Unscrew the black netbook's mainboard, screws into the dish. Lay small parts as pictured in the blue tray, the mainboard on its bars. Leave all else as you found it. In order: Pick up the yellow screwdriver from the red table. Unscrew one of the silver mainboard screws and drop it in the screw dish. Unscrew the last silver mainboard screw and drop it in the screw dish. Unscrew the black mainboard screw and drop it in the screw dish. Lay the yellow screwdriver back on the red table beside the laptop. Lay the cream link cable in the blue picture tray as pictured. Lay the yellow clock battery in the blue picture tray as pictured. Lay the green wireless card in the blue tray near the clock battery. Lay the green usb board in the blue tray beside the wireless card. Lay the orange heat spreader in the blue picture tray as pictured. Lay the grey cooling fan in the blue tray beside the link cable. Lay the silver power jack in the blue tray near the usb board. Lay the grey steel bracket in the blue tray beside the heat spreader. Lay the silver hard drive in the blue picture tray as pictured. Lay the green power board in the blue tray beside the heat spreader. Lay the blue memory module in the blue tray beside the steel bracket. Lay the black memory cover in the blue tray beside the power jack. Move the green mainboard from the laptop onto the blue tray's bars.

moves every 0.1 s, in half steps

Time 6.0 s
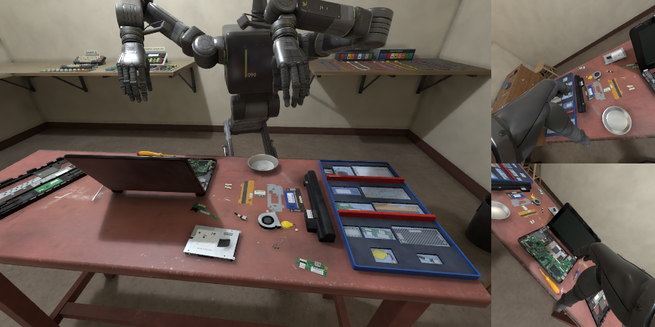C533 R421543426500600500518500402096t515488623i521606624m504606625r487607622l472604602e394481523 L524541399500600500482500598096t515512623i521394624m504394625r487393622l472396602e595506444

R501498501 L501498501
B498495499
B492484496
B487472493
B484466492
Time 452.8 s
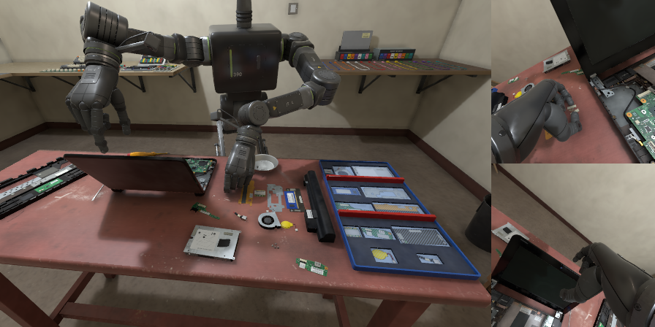C533 R430549356500600500491500400048t515504625i515591626m506544574r490540566l478539560e389505447 L485601376475597504512499599006t518469607i518439608m506457565r491459558l479459553e566547445

Rt500482499i500517498 Lm500499499r499499499
Rt500487498i500512498
hold
hold
Rt500499500
R504494502t500507501i500497501 L501498501
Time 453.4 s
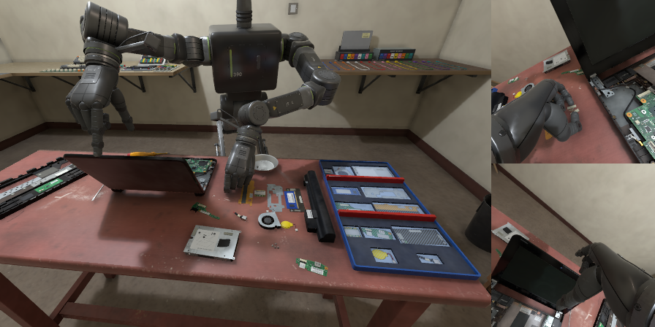C533 R430549356500600500491500400072t515488623i515606623m506544574r490540566l478539560e389505447 L485601376475597504512499599007t518469607i518439608m506456564r490459557l478459552e566547445

R523476498t500513502i500492502 L501492501
R546460493500500497500t500515500i500489502e527478485 L501482501
R580472488500500494500t500512495i500488501e546478468 L508472503499500501500
R604500485499500493500t500510490i500488495e555490459 L520468506499502501500
R618522483500498492500t501512484i500490491e565500453 L549468512497504500500
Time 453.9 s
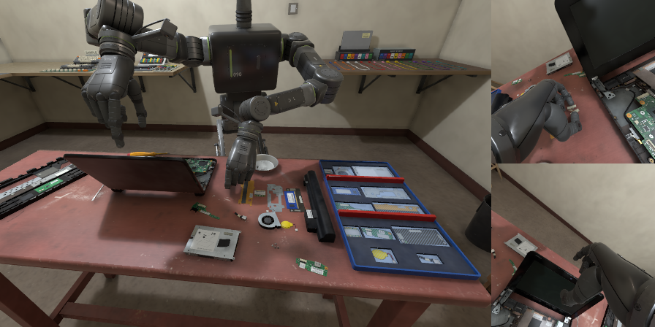C533 R444545353503600500491500400045t515507620i515590625m506544574r490540566l478539560e397501441 L487596376475597503513500599007t518469607i518439608m506456564r490459557l478459552e568546445

R619528481499498490500t501510487i500489484e568508453 L579470517497506500500
R617534481497500491500t501512491i501490486e572512454 L607476520496506501500
R617540481497500491500t500504496i501490491e576518456 L619484525496506501500
R612544482497500491500t500505499i501492497e579522459 L624486527496508501500
R607554485500500492500t500503499i500497499e579528464 L622490528496508501500
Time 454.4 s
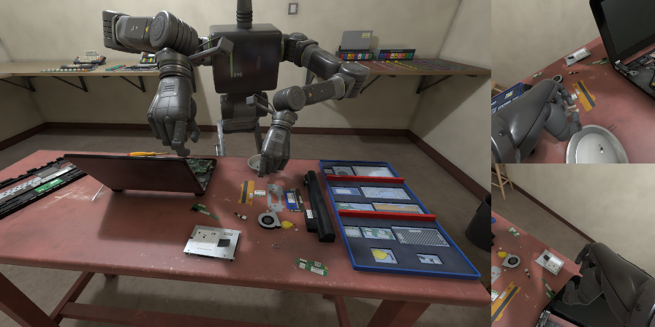C533 R474554348511599499492500400024t516520606i516574608m506544574r490540566l478539560e416504431 L512591381474597501518504598007t518469607i518439608m506456564r490459557l478459552e593543453

R601564485500500492500i500497500 L622490528496508501500
R600568483497498491500i500498500 L622490525496508501500
R595572485497498491500t500497500i500499500 L622490525499508501500
R592576485499500490500t500501500i500496499m500500498r500500499l501501499 L622492525499508501500e574480570
R591578486499500490500t500499500i500499499m500500499r500500501l501500500 L621494527496508501500e566480573
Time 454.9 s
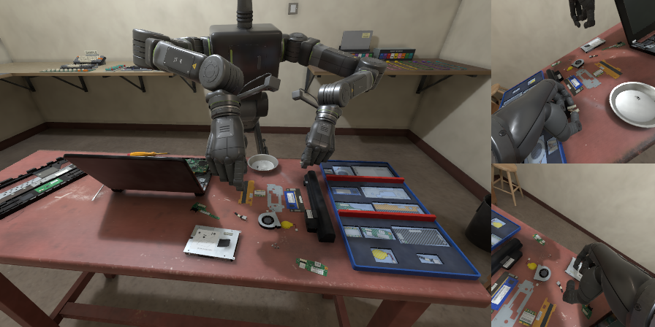C533 R500573343518598500493501400021t516521606i517571608m506544574r490540566l478539560e436515424 L544590388473596500524507597007t518469607i518439608m506456564r490459557l478459552e616540470

R590578487497500491500t500503500i500497499m500500499r500500499l501500499 L611500525496506501500e553486568
R587578487497500491500t501501500i500502500m500500501r500500501l500500501 L583516518497504500500
R578580487497500491500 L549536512499504501500
R553574489i500502501 L518530505500502500500
R527562494499500496500
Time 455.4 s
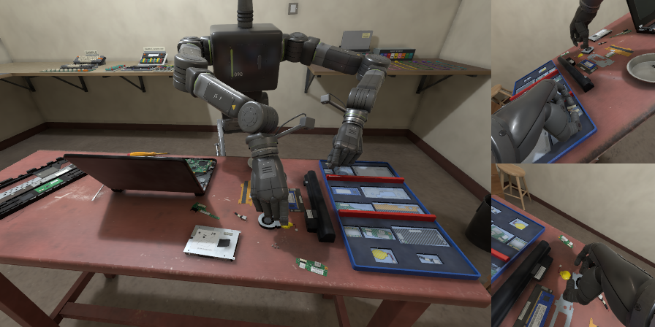C533 R521593340524597499493501400018t517524606i517571607m506544574r490540566l479539560e460531425 L562595391472596498528510595007t518469607i518439608m506456564r490459557l478459552e624540482

R507534499
hold
R497496503 Lt499497498i501506497r500499500
hold
hold
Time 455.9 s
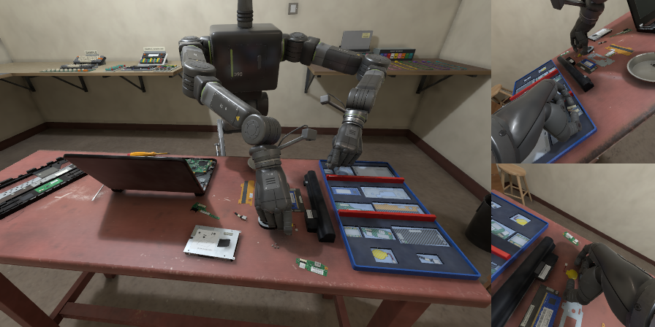C533 R522598339525597499493501400018t517524606i517571608m506544574r490540566l479539560e463535426 L562594391472596498528510596007t518469607i518439608m506456564r490458558l478459552e624540482

hold
hold
R493498504 L494498503
L493498501
R494496503
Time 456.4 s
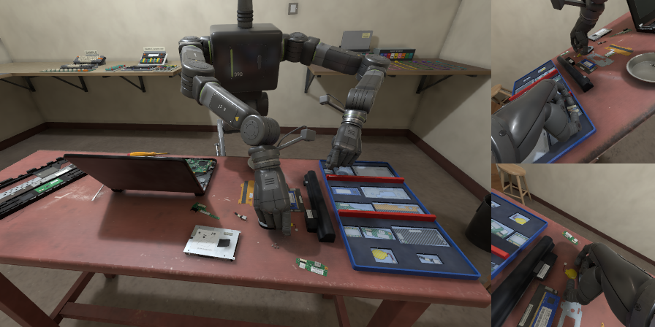C533 R522598339525597499493501400018t517524606i517571608m506544574r490540566l479539560e462535426 L561595391472596498528510596006t518469607i518439608m506456564r490458558l478459552e623540481

hold
hold
hold
R499504501499504499500
R499512501499508499500 L499496501
R497514503499508499500
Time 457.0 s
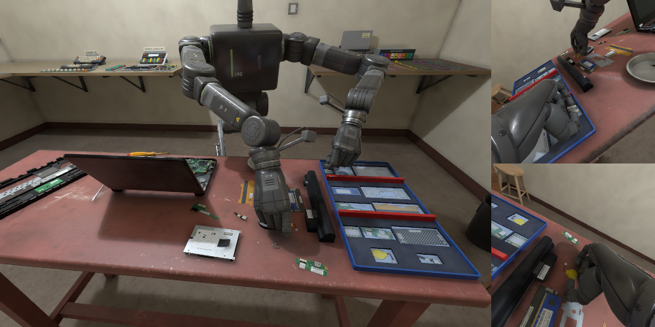C533 R522599339526597498491500400018t517524606i517571608m506544574r490540566l479539560e464536426 L562595391472596498528510596006t518469607i518439608m506456564r490458558l478459552e623540481

R497508503
R497502503
hold
Rt499500500
hold
Ri499500500
hold
Rt499499501
Rt500504500i500495500
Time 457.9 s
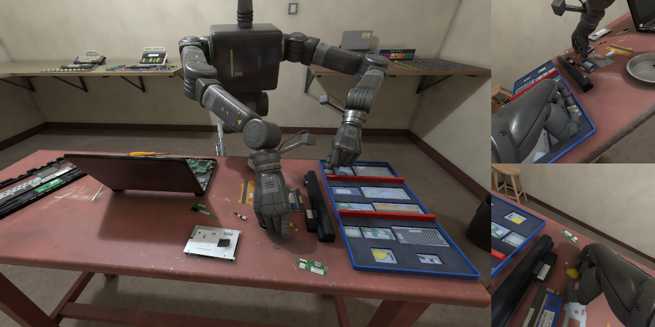C533 R522601339526596497489500401018t517524606i517571607m506544574r490540566l479539560e464537427 L562595391472596498528510596006t518469607i518439608m506456564r490458558l478459552e623540481

hold
R497500503i501495500
R497500503500500500500t501503500i501495500
Ri500495500
Ri500495500
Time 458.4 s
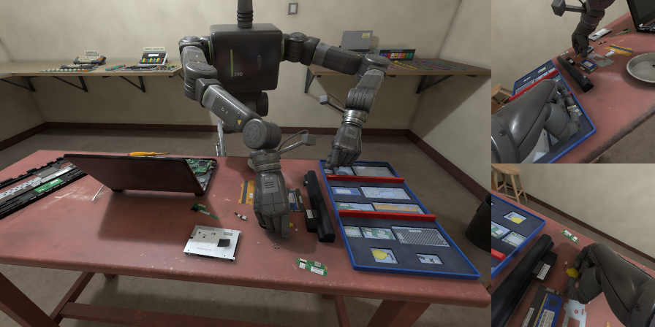C533 R522601339526597497489500401010t518528606i518563608m506544574r490540566l479539560e464537427 L562595391472596498528510596006t518469607i518439608m506456564r490458558l478459552e623540481

Rt500503500i500495500
Rt500504500i501495500
Rt499500500i500499500
Rt500502499i501498498m500500499r500500498l500500498
Rt500503498i501497497m500500497r500500497
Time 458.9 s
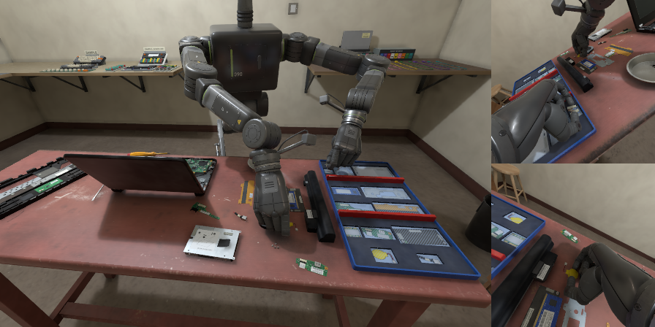C533 R522601339526596497489500401008t518529606i518561608m506544574r490540566l479539560e464537427 L562595391472596498528510596006t518469607i518439608m506456564r490458558l478459552e623540481

Rt500504499i500496498l501500497
Rm500500497r500500497
Rm500500497r500500497l501501497
hold
Rm500500497r500500497l500500498
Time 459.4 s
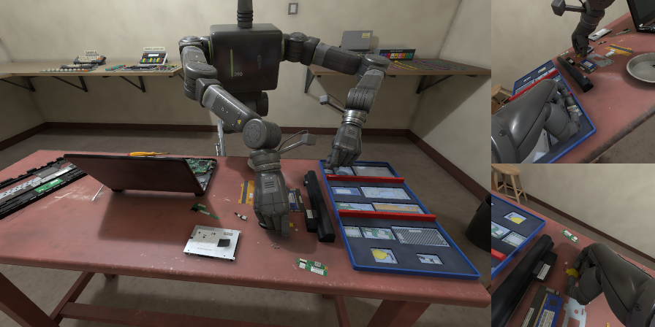C533 R522601339526596497489500401007t518530606i518562608m506544569r490540561l479540555e464537427 L562595391472596498528510596006t518469607i518439608m506456564r490458558l478459552e623540481

Rm500500497r500500497l500500498
L499498501
Rm500500497r500501498l500501498 L499506501
L497514500499502499500
L497514500
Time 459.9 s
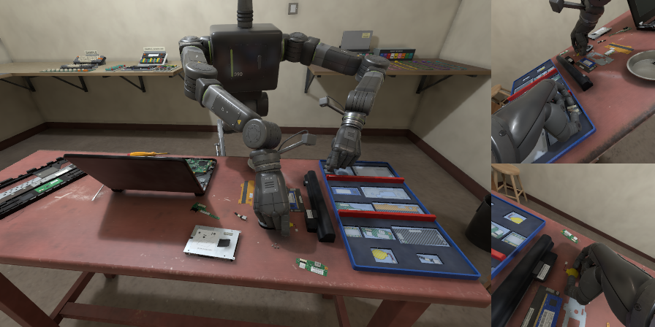C533 R522601339526596497489500401007t518530606i518562608m506544565r490541558l479541553e464537427 L562597391473596498529510595006t518469607i518439608m506456564r490458558l478459552e623541481

Rm500501499r499501499 L499508501
hold
hold
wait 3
Lt500499499i501503498
Lt499500500i500501500
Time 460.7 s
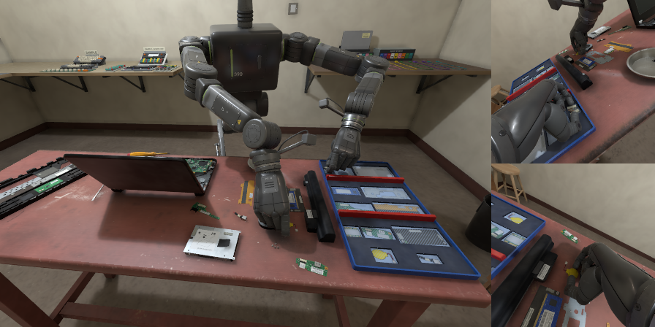C533 R522601339526596497489500401008t518530606i518562608m506545564r490541558l478541553e464537427 L562597391473596498529510595007t518469607i518439608m506456564r490458558l478459552e623542481

Lt500501500i500499500
Lt500502500i499498500
Lt500503500i499497500
Lt500503500i499495500m500501504r500501502l500501502
Lm500500506r500503503l501502503
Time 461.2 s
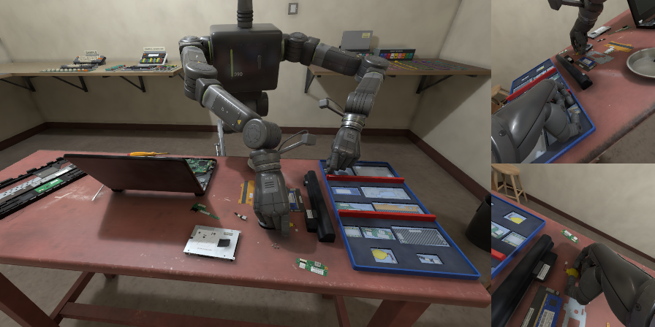C533 R522601339526596497489500401008t518530606i518562608m506545564r490541558l478541553e464537427 L562597391473596498529510595011t517472607i517435608m506456566r490459559l478460553e623542481

Lm500501507r500502506l500501505
Lm500500506
Ll500500503
Lm500500503r500500502
Lr500500502l501500502
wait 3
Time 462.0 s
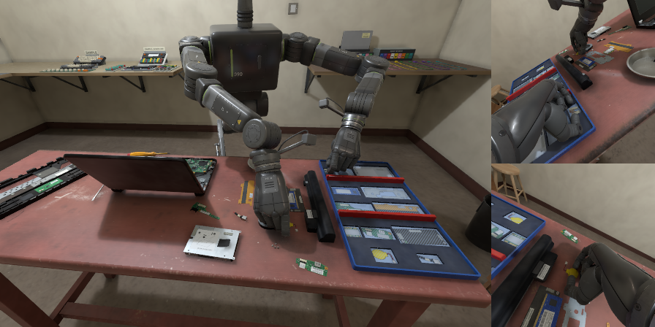C533 R522601339526596497489500401008t518530606i518562608m506545564r490541558l478541553e464537427 L562597391473596498529510595013t517473607i517433608m506457574r490460566l479461560e623542481

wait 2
R498494504 L497482500
R498484504 L497464500
R497474503t499502498r500501500 L499440501
R497464503t499501499i501496499m500500502r500501501 L497426503
R497444503m500499503l500500501 L497428503
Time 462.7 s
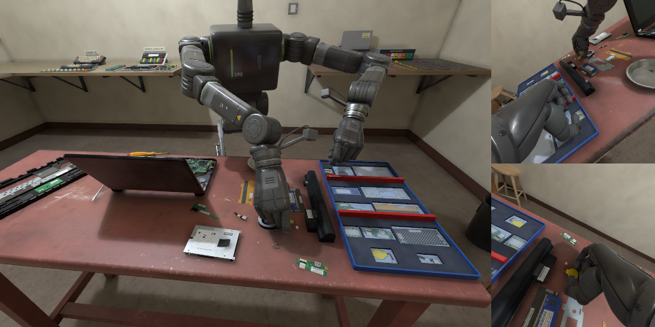C533 R522597339526597497489500401008t518530607i518562608m506545564r490542558l478541553e462534426 L562588391473596498529510595013t517473607i517433608m506457574r490460566l479461560e624538481

R497424503r500500502 L497444503
R497420503l500499502 L499468501
R498430504
R500458503
hold
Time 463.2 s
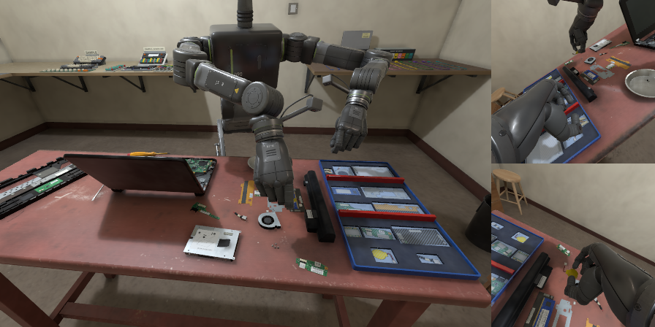C533 R522581339526597497489500401007t518530607i518562608m506544567r490542560l478540555e459526424 L562580391473596498529510595013t517473607i517433608m506457574r490460566l479461560e624536481

hold
R497498503
hold
B502502498
B507509493
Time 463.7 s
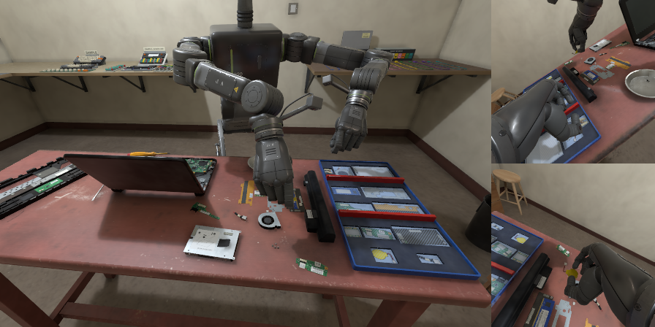C533 R521580339526596497488500401007t518530607i518562608m506544567r490542560l478540555e459526424 L561580390473596498529510595013t517473607i517433608m506457574r490460566l479461560e625536481

B514520487
B522530480
B528538474
B534544468
B537549465
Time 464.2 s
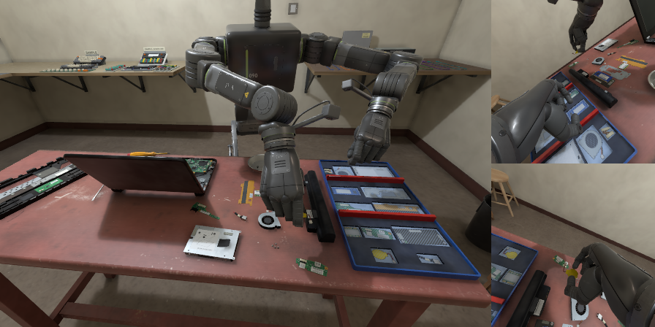C533 R525581326526596495479500402007t518530607i518562608m506544567r490542560l478540555e469526418 L569580374473596501538510592013t517473607i517433608m506457574r490460566l479461560e638536461

B539551464
B539551464
B538549465
B535546467
B530540471
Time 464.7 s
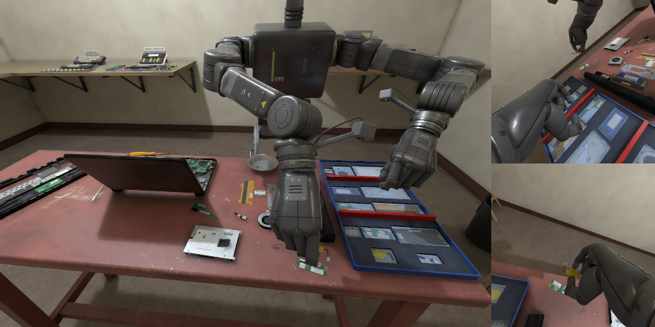C533 R527581307525597492467500406007t518530607i518562608m506544567r490542560l478540555e483526406 L577580349473596504549510586013t517473607i517433608m506457574r490460566l479461560e657536426

B524532477
B517523484
B510513491
hold
hold
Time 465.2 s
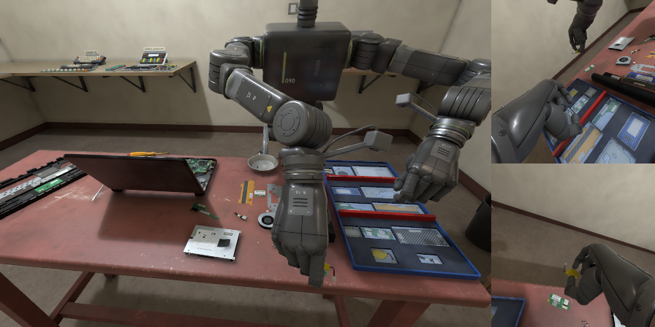C533 R527581301524597490463500407007t518530607i518562608m506544567r490542560l478540555e487525400 L579580341473596505553510584013t517473607i517433608m506457574r490460566l479461560e663535411

hold
hold
hold
hold
hold
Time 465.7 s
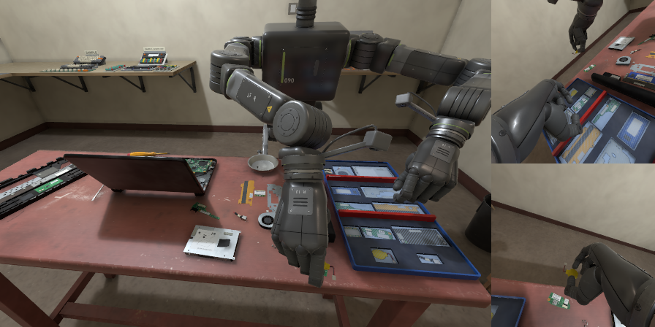C533 R527581301524597490463500407007t518530607i518562608m506544567r490542560l478540555e488526400 L579580341473596505553510584013t517473607i517433608m506457574r490460566l479461560e663536412

hold
R517478512499496501500 L492496532
R539466521497490500500 L488498563
R570480533496484501500 L486498590
R591510544496480501500t501501498m500500501r500500501l501500500 L484496603
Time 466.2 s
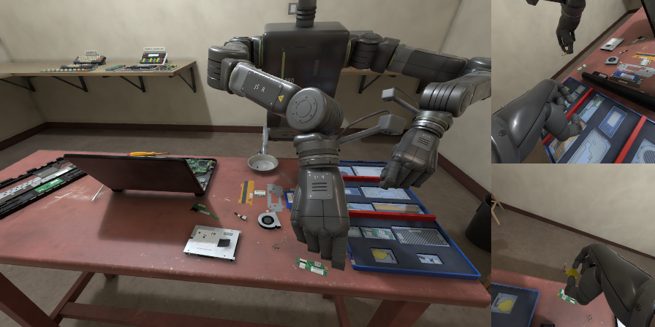C533 R537577306524597490471498404007t518530607i518562608m506544567r490542560l478540555e487523400 L577580354473596505553510584013t517473607i517433608m506457574r490460566l479461560e667536416

R603532549496478501500 L480496607
R602538547496478501500e531514498 L481498603
R599544547494478500500e534526498 L483498587
R591546544494480500500e535548503 L488496563
R565550532497484500500e528562507 L492496535
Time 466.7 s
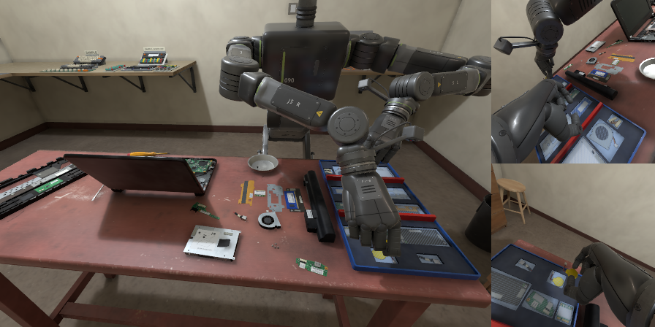C533 R562588317525596491489494401007t519530606i518562609m506544568r490542561l479540555e494529400 L573580375473596505553511584013t517473607i517433608m506457574r490460566l479461560e672536422

R533548518499490499500e521558505 L497498514
R508532506
R503510503
hold
hold
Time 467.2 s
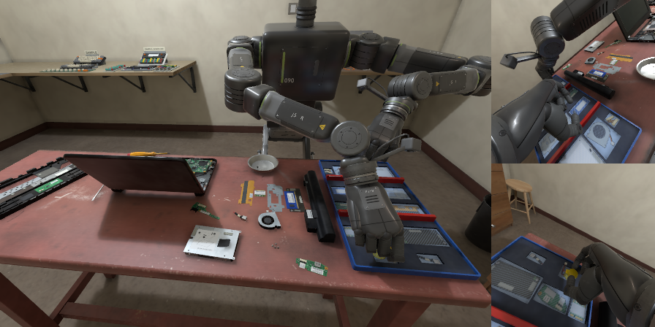C533 R565594318526596491492493401007t519530606i518562609m506544568r490542561l479540555e497537401 L573580376473596505553510584013t517473607i517433608m506457574r490460566l479461560e673536423

hold
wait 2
R496506501499500501500
R494514500 L497498503
R496516501
R499510501
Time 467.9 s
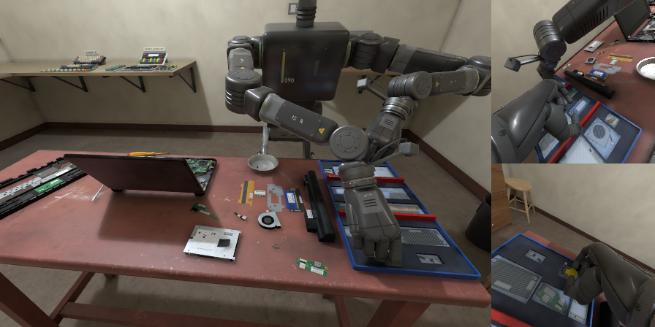C533 R564597318525596491492493401007t519530606i518562609m506544568r490542561l479540555e497538401 L573580376473596505553510584013t517473607i517433608m506457574r490460566l479461560e672536423

hold
hold
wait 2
R497498503
hold
Rt499501500i500496498
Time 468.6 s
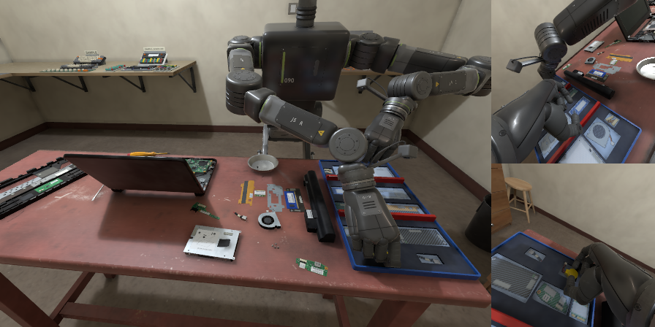C533 R564598318525596491492493401007t519530606i518562609m506544568r490542561l479540555e497539401 L573580376473596505553510584013t517473607i517433608m506457574r490460566l479461560e672536423

hold
hold
Rt500500499i501498499
Ri501500500
Rt500499499i500501500
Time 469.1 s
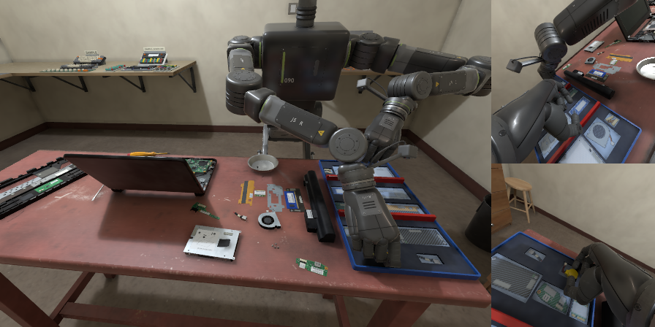C533 R564598318525596491492493401008t518530606i519561608m506544568r490542561l479540555e497539401 L573580376473596505553510584013t517473607i517433608m506457574r490460566l479461560e672536423

Rt500498500i499502500
Rt500497500i499503500
Ri499505500m500500503r500500502l500500502
Rt499499500m500500504
Rm500500505
